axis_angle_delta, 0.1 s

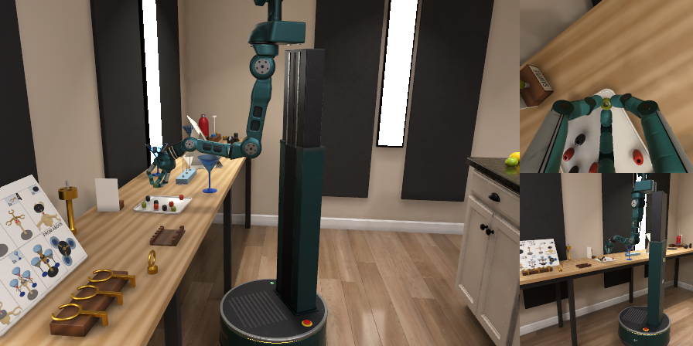R 508 -190 76, 34 -31 -89, -93 -1 -36, 15, tips 0 -16 152, 14 8 152, -13 8 152. Base. Camera 775 1612 593, -38 -89 -25, -92 39 1

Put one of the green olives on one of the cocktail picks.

position: -2.9 -4.1 2.6; rotation: -0.16 0.16 -0.97 3.5; gripper: 0.0; thumb: 0.0 0.4 -0.2; index: -0.5 -0.3 -0.2; middle: 0.3 -0.2 -0.2
